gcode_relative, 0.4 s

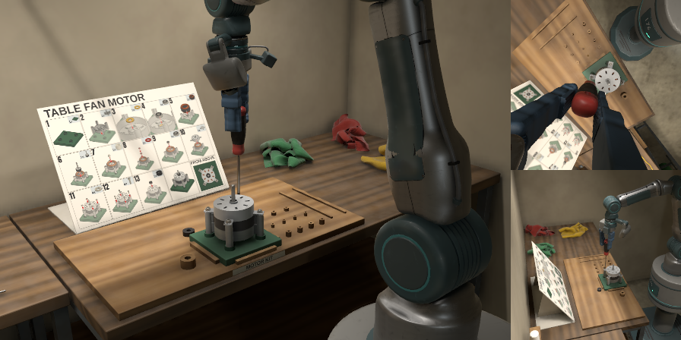R 511 35 263, 1 0 -100, -65 76 -1, 31. Base. Camera -441 611 579, 78 -51 -35, -56 -83 -2

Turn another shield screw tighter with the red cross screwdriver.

G91 G1 X2.9 Y2.2 Z0.0 A0.0 B-0.1 C-12.6 S22.4
